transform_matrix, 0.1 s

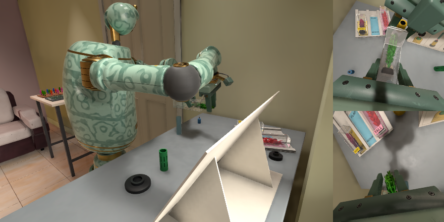R 509 -108 954, 13 22 -97, -60 -76 -25, 32. L 436 -47 957, 49 -38 -78, -62 -79 0, 44. Base. Camera 318 -856 1178, -1 95 -30, 100 -1 -4
right matrix: 0.788 -0.602 0.130 0.509 -0.615 -0.757 0.221 -0.108 -0.035 -0.254 -0.967 0.954; gripper: 0.032
left matrix: 0.614 -0.617 0.492 0.436 -0.484 -0.787 -0.383 -0.047 0.624 -0.003 -0.782 0.957; gripper: 0.044
base: 0.000 0.000 0.000

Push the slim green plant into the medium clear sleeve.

right matrix: 0.788 -0.602 0.127 0.501 -0.614 -0.757 0.223 -0.101 -0.038 -0.254 -0.967 0.954; gripper: 0.030
left matrix: 0.615 -0.617 0.492 0.436 -0.483 -0.787 -0.383 -0.047 0.624 -0.002 -0.782 0.957; gripper: 0.038
